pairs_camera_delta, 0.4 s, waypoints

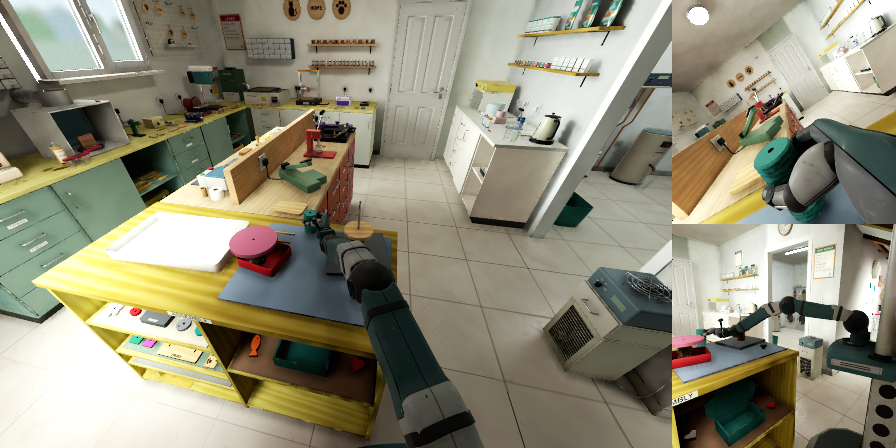R -118 -23 1059, -79 -15 59, 58 -48 66, 41, tips 15 18 124, 21 73 125, 4 76 125. Base. Head 0 36. Camera 1537, 0 -81 -59

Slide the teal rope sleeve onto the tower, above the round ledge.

position x=+53 y=-74 z=-122 rotation rx=-0.1 ry=+2.3 rz=+0.4 grip=-15 thumb thumb_x=+2 thumb_y=+31 thumb_z=-9 index index_x=-1 index_y=-22 index_z=-6 middle middle_x=+1 middle_y=-14 middle_z=-3 | base forward=+0 left=+0 turn_left=+0.0
